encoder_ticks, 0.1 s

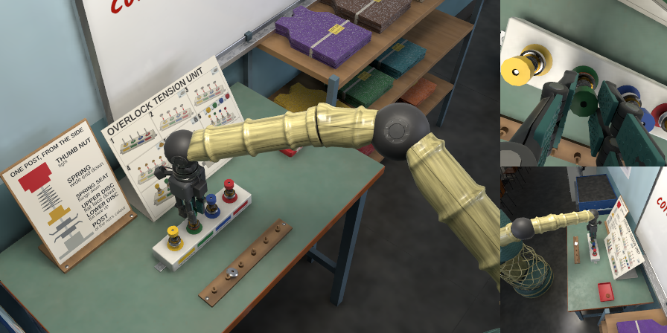R joints 116 -2 50 64 -47 -70 26, 870 158 120, 0 0 -100, 39 -92 0, 24. Torso joints 588. Camera 32 509 1291, 56 -36 -75, -55 -84 -1
3367,2021,2620,2778,1518,1251,2344,24,588

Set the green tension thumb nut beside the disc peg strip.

3381,2026,2625,2784,1523,1241,2355,0,588
